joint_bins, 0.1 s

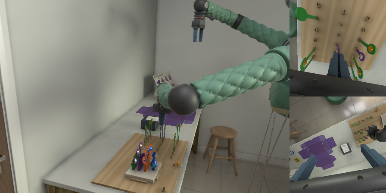R joints 115 42 -90 116 -67 96 -105, 633 -109 663, 0 0 -100, 0 100 0, 110. L joints 66 45 -86 105 69 -81 -17, 727 181 167, 2 0 -100, 98 19 2, 2. Torso joints 859. Camera 198 1366 688, 46 -85 -26, -87 -49 3

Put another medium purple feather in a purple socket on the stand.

128 128 128 128 128 128 128 255 130 135 129 131 129 125 124 0 128
